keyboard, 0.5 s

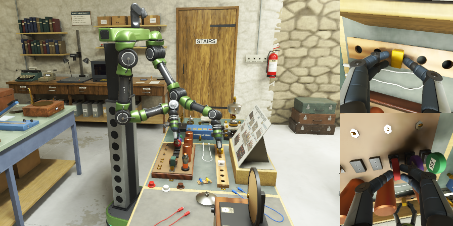R 43 686 1648, 15 98 9, 14 -11 98, 12, tips 0 -14 143, 12 15 147, -12 15 147. L 332 743 1635, 19 97 17, -10 19 -98, 30, tips 0 24 144, 12 -23 146, -12 -24 146. Base. Camera 801, 0 29 96, 100 1 0

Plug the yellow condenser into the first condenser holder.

R> a6 r38 s41 e5 l1 thumb 0 -2 1 index 0 2 0 middle 0 2 0 L> f2 x23 thumb 0 -21 -7 index 0 17 -5 middle 0 17 -4
